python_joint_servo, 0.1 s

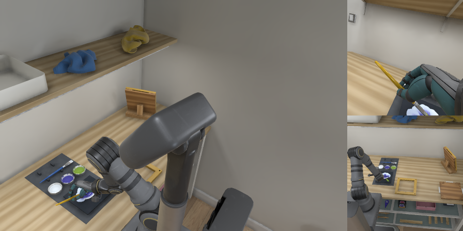R joints -18 40 -30 138 -37 -72 55, 461 42 96, 34 54 -77, 93 -7 36, 5, tips 13 30 104, 18 48 105, 3 48 105. Torso joints 583. Base. Camera -180 433 1049, 38 -72 -58, -84 -53 10
arm.servo_j([-0.312, 0.691, -0.522, 2.415, -0.647, -1.253, 0.960])
arm.gripper.move(0.005)
arm.move_thumb(0.013, 0.030, 0.104)
arm.move_index(0.018, 0.048, 0.105)
arm.move_middle(0.003, 0.048, 0.105)
torso.move(0.583)
base.move(0.000, 0.000, 0.000)

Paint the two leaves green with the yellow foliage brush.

arm.servo_j([-0.241, 0.744, -0.587, 2.367, -0.946, -1.394, 0.968])
arm.gripper.move(0.000)
arm.move_thumb(0.013, 0.039, 0.101)
arm.move_index(0.018, 0.043, 0.103)
arm.move_middle(0.003, 0.044, 0.103)
